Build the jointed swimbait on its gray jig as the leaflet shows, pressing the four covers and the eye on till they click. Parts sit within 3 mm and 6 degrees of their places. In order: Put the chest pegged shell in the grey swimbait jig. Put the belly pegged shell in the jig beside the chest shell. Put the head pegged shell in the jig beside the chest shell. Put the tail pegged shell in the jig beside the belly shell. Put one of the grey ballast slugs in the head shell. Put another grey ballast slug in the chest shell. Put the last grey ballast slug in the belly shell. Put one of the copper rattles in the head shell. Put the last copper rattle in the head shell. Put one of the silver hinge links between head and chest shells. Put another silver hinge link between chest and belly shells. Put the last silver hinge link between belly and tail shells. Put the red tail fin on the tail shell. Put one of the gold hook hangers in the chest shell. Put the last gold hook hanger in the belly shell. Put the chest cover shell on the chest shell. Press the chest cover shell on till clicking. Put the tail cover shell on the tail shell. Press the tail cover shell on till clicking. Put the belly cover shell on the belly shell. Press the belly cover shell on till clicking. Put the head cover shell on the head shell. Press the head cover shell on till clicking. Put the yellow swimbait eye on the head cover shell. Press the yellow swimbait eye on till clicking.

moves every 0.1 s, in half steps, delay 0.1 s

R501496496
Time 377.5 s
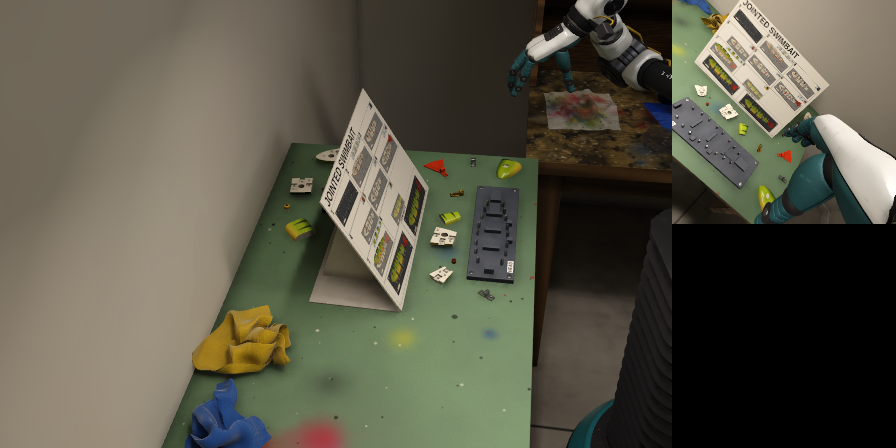C539 R594730644500600500400500501096t515488623i521606624m504606625r487607622l472604602e649739686

Rm500498500
Ri498500500m500481499r500489501l500498501
Ri496500500m500456485r500458494l502476507
Ri495500500m502444462r502436467l506446496
Ri496500500m502457456r503447447l507438468
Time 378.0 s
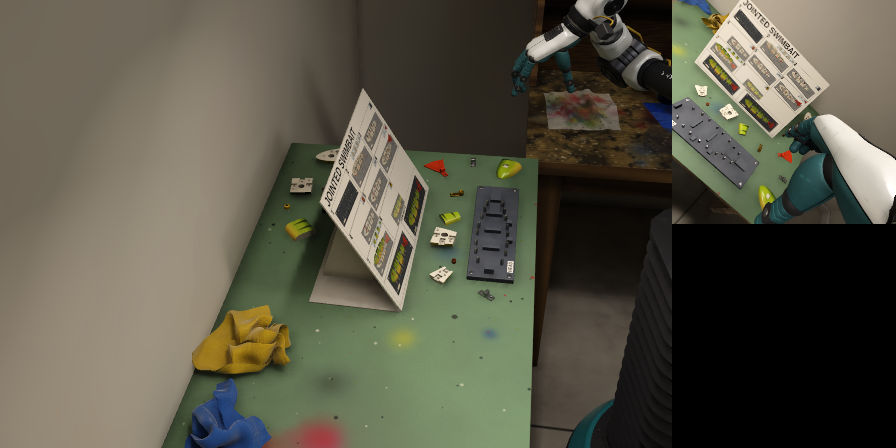C539 R594730644500600500400500501082t515488623i518606624m504563611r488565615l474579609e649739686

Rm502480467r502475452l504460454
Rl502486464
Rm500498493r500500493
Rt500501501i500498501m500500495r500500497l501501493
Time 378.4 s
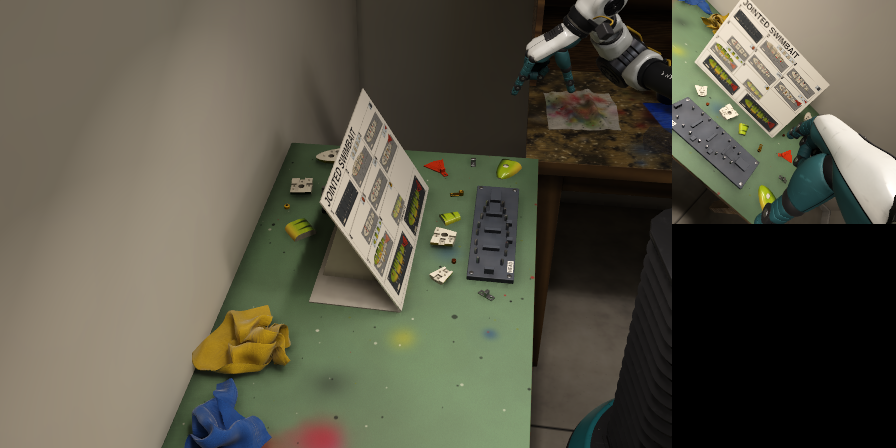C539 R594730644500600500400500501072t515488623i515605624m506543578r490540568l478538564e649739686

R492498500496506502500t500512501i500490501
R475502506489516506500i500487501
R459506517482526508500t500513501i500491501l500500499
R447510527476534510500t500515502i500486502m500500499r500500499l500500499
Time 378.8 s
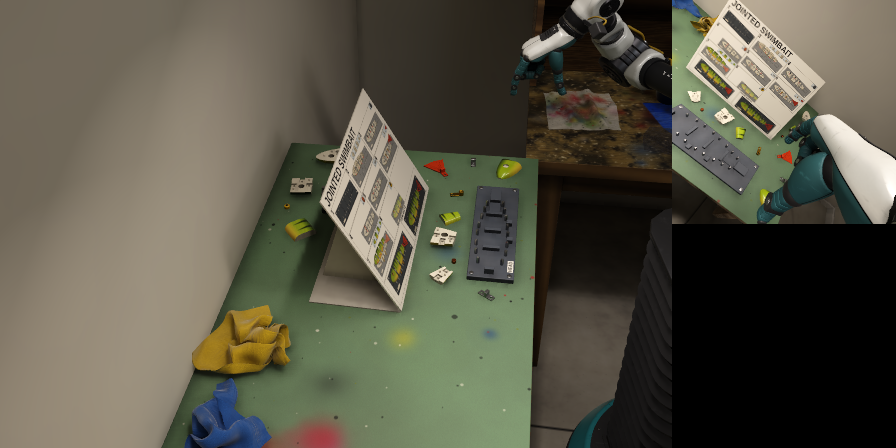C539 R589731645497600493401498512053t515500626i516593625m506544574r490540566l479539559e652739687

R440510537473542513500t500497498i500498500m501500500r500500501l500499500
R442508544473546513500t500500499i500497500
R447502549475546512500t501522498i501478498m500500498r500500499l501500499
R453496555478548512500t500501499i500502499m500500501r500501500l501500500
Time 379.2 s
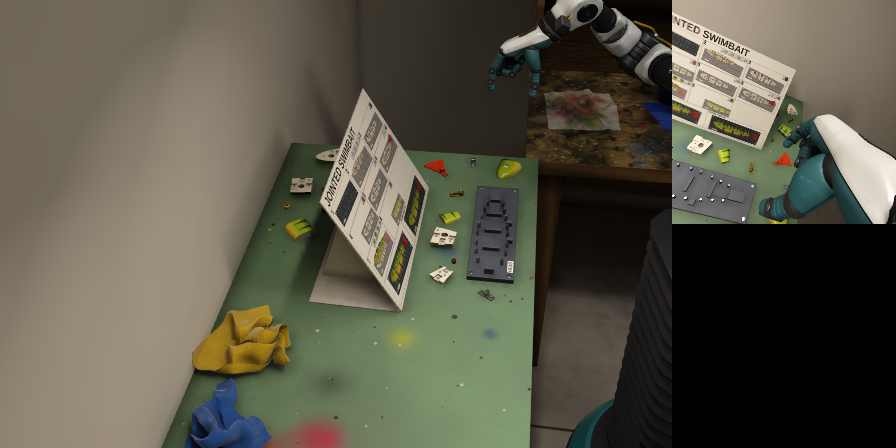C539 R576734654484596477410495542044t515506625i516585626m507544574r490540566l478539559e659737689

R466488559478550509500
R480482558479552505500r500500501l500500501
R493476557479552502500
R503472552479552499500t500498500
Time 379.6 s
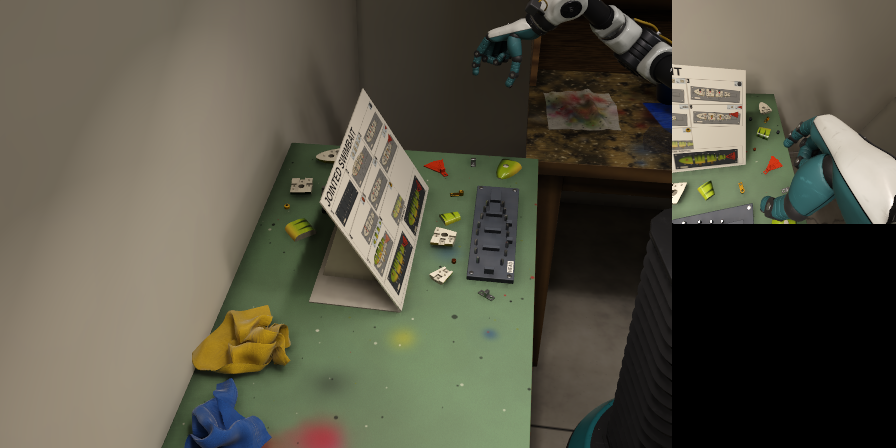C539 R571731667470590470432501573049t515504624i515590625m507544575r490540566l479539560e659736689

R510472551480550498500
R510476551480546500500
R505484547484540502500
R504488540490532504500
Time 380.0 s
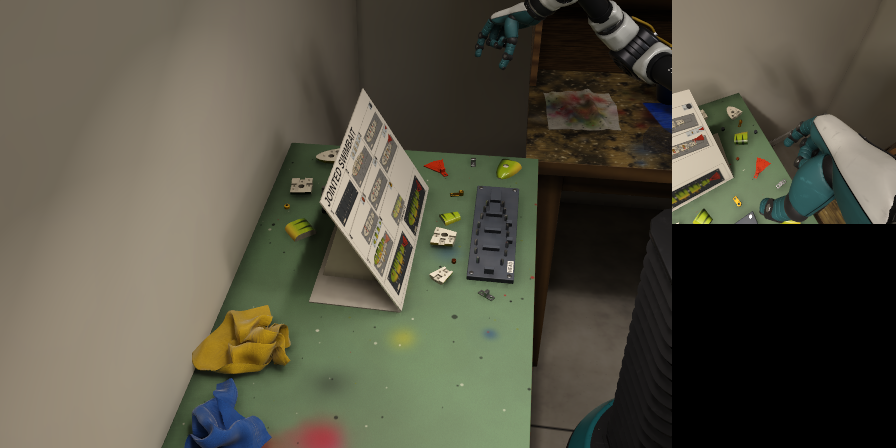C539 R571726679459586469460513591050t515503624i515590625m507544575r490540566l479539560e657735689

R501492523496518504500
R500494508499508501500
R501496499
hold
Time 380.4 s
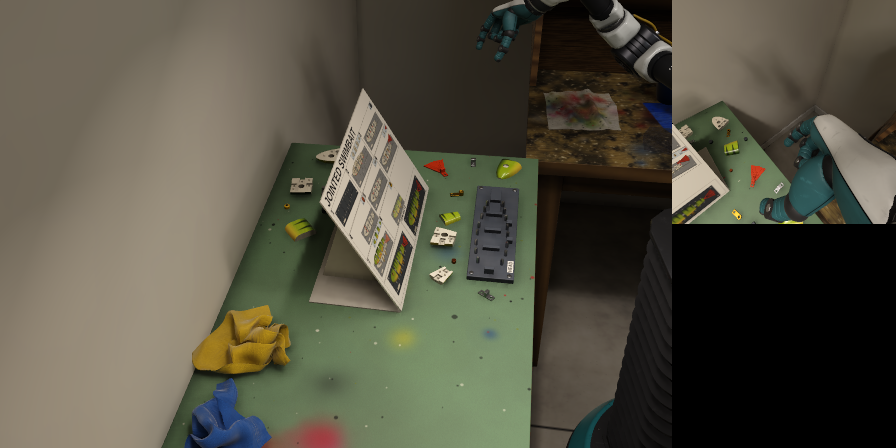C539 R571726682455584471467515593050t515503624i515590625m507544575r490540566l479539560e657735689

hold
R503490497e507492501
R503476497e507482501
R503466497e504474498
